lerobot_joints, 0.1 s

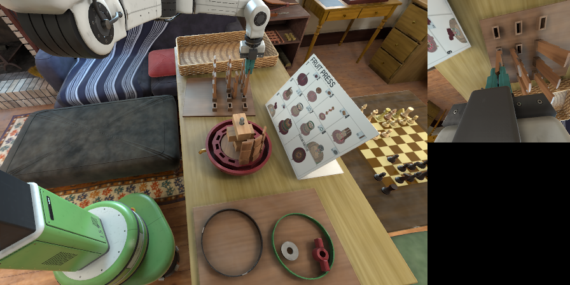R joints -48 78 96 70 -80 -80 100, 885 92 182, 0 0 -100, -83 56 0, 8. Torso joints 551. Base. Camera 330 -452 705, 32 48 -82, 82 -57 -1
{"j1.pos": -48.3, "j2.pos": 77.6, "j3.pos": 95.8, "j4.pos": 70.3, "j5.pos": -79.9, "j6.pos": -80.4, "j7.pos": 100.4, "grip.pos": 8, "t1.pos": 550.5, "forward.pos": 0.0, "left.pos": 0.0, "turn_left.pos": 0.0}

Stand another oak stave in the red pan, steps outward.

{"j1.pos": -48.7, "j2.pos": 79.1, "j3.pos": 93.7, "j4.pos": 74.9, "j5.pos": -80.1, "j6.pos": -83.7, "j7.pos": 85.9, "grip.pos": 0, "t1.pos": 550.5, "forward.pos": -0.1, "left.pos": 0.2, "turn_left.pos": 0.0}
